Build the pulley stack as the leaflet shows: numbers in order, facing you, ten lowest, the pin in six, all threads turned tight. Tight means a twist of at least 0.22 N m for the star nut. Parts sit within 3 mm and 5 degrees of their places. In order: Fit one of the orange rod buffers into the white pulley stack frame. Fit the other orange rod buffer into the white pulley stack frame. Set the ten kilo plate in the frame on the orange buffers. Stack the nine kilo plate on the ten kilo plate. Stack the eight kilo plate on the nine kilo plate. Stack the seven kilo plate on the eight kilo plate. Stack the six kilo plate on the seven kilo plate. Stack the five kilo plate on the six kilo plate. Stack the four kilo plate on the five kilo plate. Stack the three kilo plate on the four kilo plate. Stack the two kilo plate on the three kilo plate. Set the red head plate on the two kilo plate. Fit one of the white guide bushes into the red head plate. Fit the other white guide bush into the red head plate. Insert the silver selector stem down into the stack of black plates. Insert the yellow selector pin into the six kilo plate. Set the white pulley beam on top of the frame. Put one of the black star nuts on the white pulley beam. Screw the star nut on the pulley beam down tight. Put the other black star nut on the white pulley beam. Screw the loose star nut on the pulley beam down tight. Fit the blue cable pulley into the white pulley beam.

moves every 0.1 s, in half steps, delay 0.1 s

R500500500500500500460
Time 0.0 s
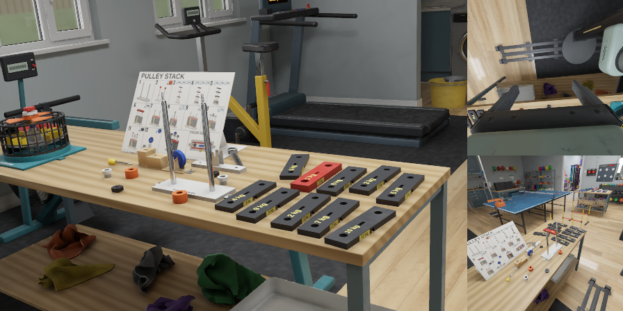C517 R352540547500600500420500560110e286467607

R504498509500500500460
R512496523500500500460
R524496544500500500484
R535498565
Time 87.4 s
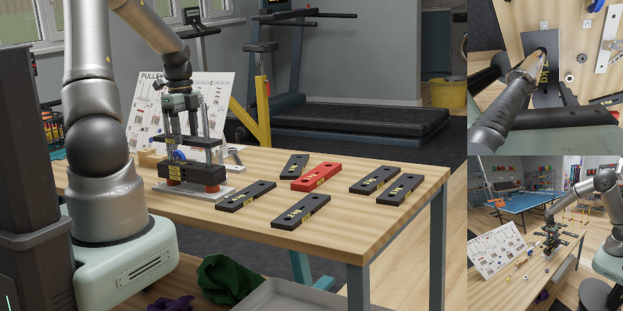C517 R461596606502600491559506580055e426484547

R499550498
R498536496
R499522498
R499512498
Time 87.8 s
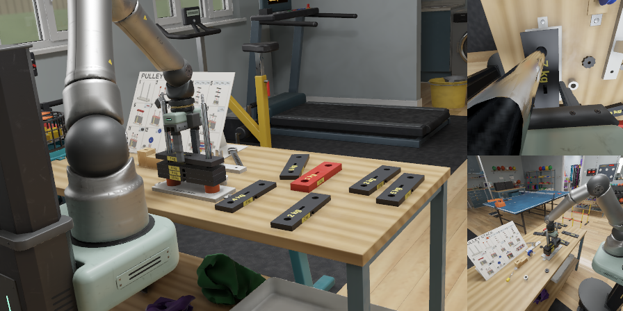C517 R461605606502600491559506580055e427487551

R499504498
hold
R499496498
hold
R500494500500500500500
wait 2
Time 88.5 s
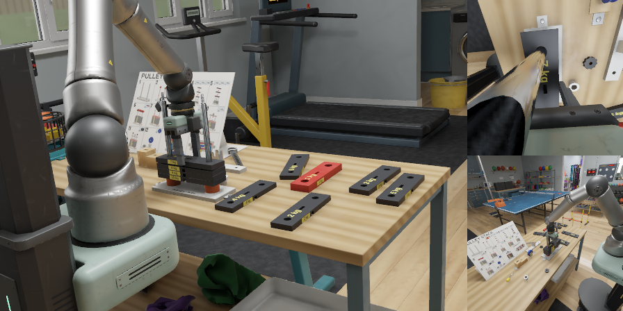C517 R461606606503600491559506580055e427488552

hold
R500500500500500500513
R499500498
R499500498499500503500
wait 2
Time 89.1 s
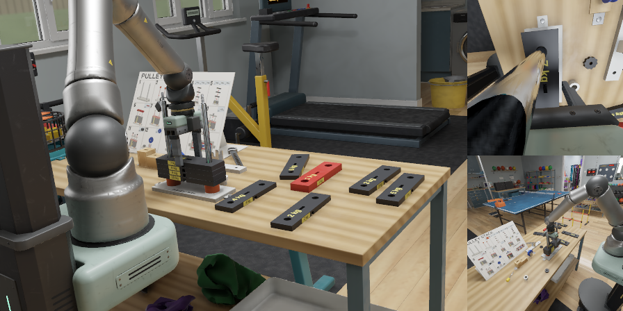C517 R461606606502600491559506580068e427488552

hold
R500484500
R502464499
R502446499
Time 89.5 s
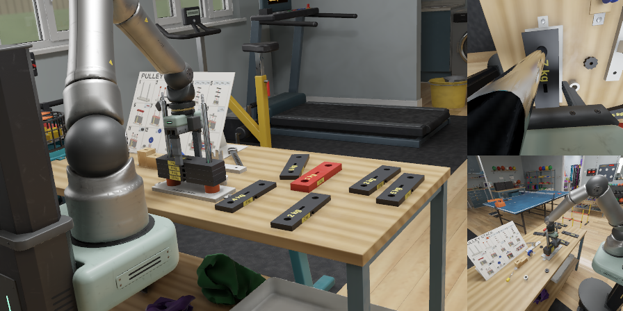C517 R461605606501600491559507580068e427488552

R501434502
R501428502
R503426501
R502426504
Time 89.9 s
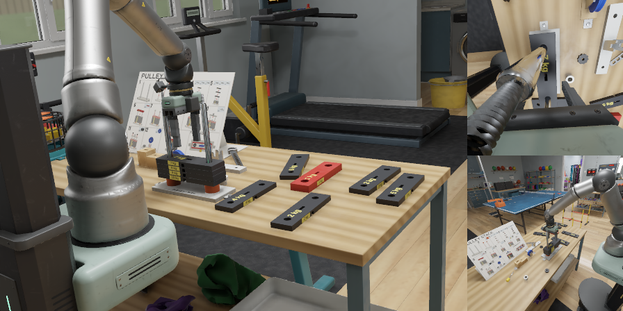C517 R461589607502600491559506580068e427481543

R502428504
R502428504
R501428502
R501428502
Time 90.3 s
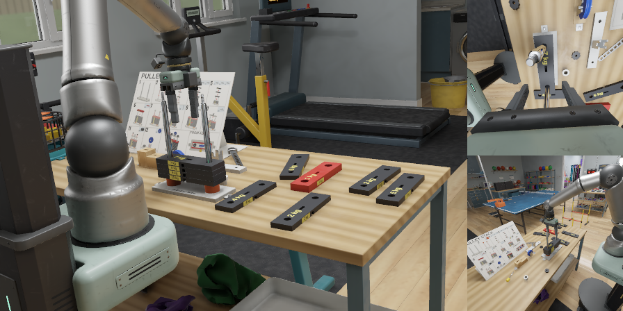C517 R462573607502600491559506580068e428477536

R501428502
R504428503
R509428504500496500500
R534440510499480498500
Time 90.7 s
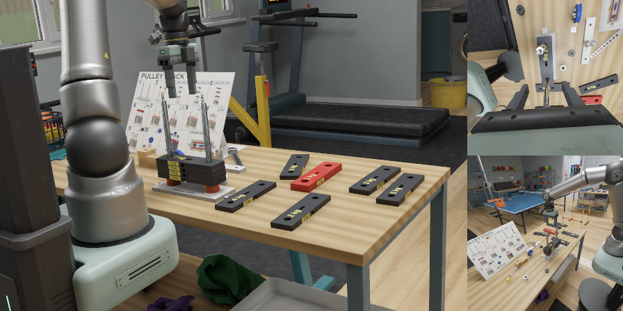C517 R462557608502600491559506581068e429474532

R562458516499462498500
R577482520500450500500
R580498520503442501500
R584514525502440499500
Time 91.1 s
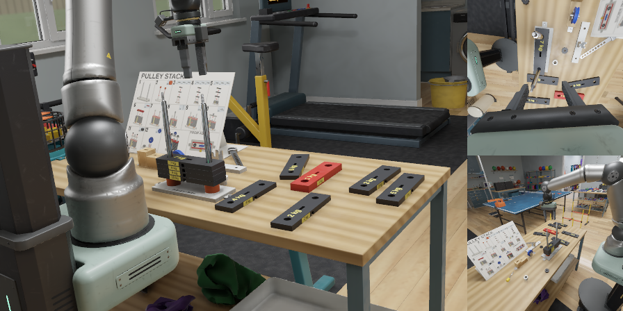C517 R476549611505600492532506595068e435477536

R589524529502438499500
R590536533502438499500
R591544535503440501500
R589554538503440501500
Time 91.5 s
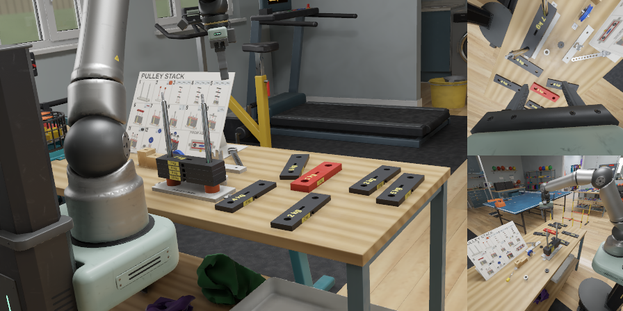C517 R493554617507600496491505600068e442481543

R589562540504440500500
R584570538504440500500
R580576538503440501500
R572582537502440499500
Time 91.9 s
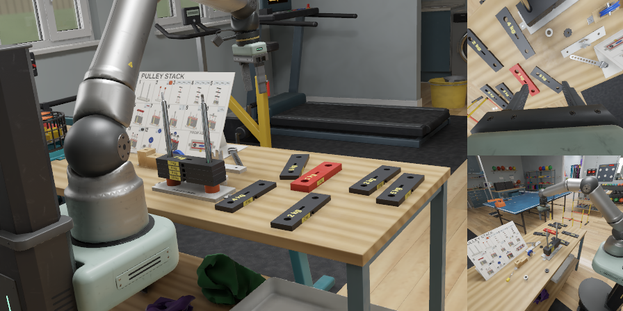C517 R514570626507600502444502583068e460495555

R567588536502442499500
R559592533501442502500
R551598530501444502500
R541600524503452501500
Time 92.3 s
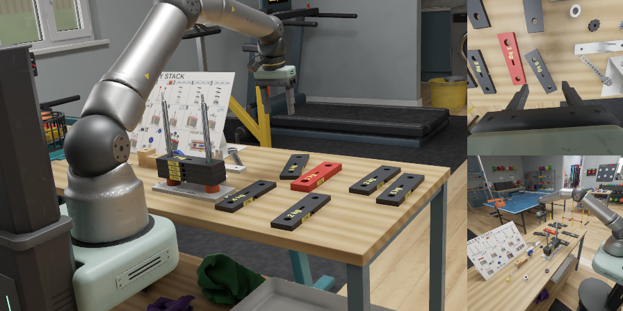C517 R527586633505600504416501555068e471507560

R532596520503464501500
R520584512502476499500e521556519
R510566506502488499500
R504544503500496500500
